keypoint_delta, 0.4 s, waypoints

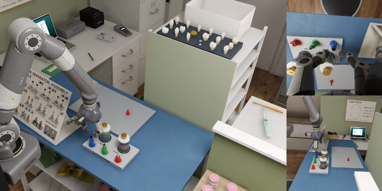R -211 1154 1122, -2 100 3, -83 -4 56, 28, tips 0 -27 176, 30 124 158, 0 24 178, -30 122 160. Base. Camera 1274, 3 63 78, 100 -4 0

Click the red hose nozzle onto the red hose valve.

R536459554504499496496500501i500500500m500500500r500503497 B500500500
